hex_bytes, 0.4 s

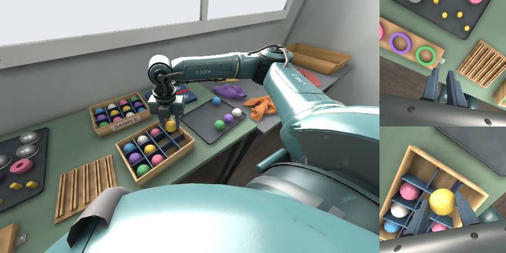R -73 357 330, 2 100 0, 100 -2 -8, 44. L -498 233 31, 0 100 0, 66 0 75, 15. Base. Head -29 48. Camera 457, 0 74 67, 100 0 0

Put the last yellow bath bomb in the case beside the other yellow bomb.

6A26907FA800800800A14800800800800800800DDB800800800800800
